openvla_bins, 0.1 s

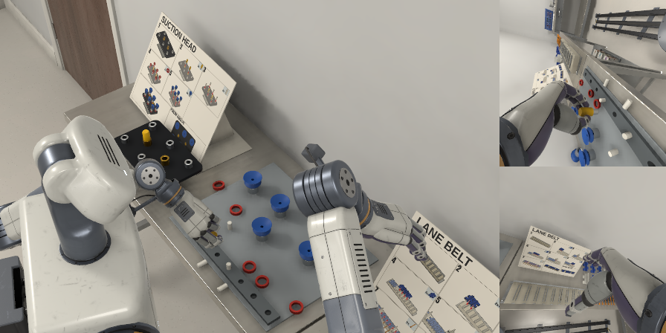R 207 138 1171, 3 71 70, 96 -22 18, 96, tips 15 -12 123, 21 106 124, 4 106 125, -13 107 122, -28 104 102. L -89 168 1748, 53 39 75, -46 -61 64, 13, tips 15 -34 123, 24 -62 125, 6 -61 125, -9 -41 57, -22 -41 52. Base. Camera 1445, -3 -71 -70

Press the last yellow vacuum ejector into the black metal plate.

128 128 128 128 128 128 255 128 128 128 128 128 128 128 128 128 128 128 128 128 128 128 120 113 138 128 118 118 0 128 128 128 128 128 128 128 128 128 127 127 127 128 128 128 128 128 128
